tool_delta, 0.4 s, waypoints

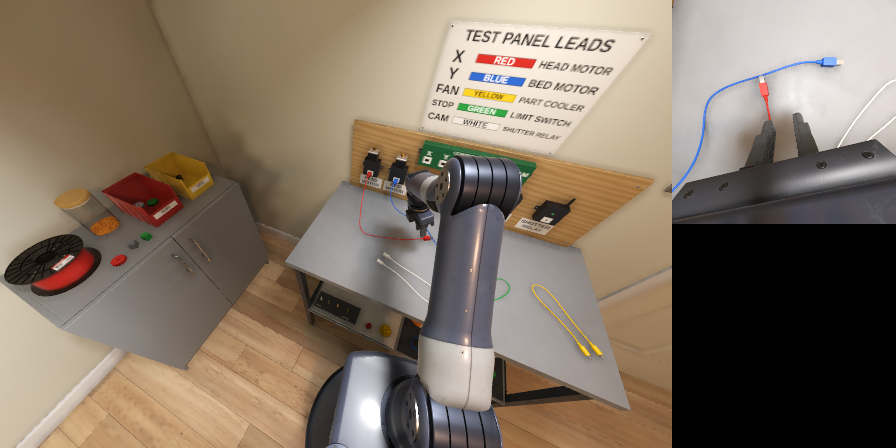R 316 641 532, 29 96 -4, 16 -9 -98, 26. Base. Camera 1537, 0 75 66, 100 0 0

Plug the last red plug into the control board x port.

R543478530503536516500 B500500500
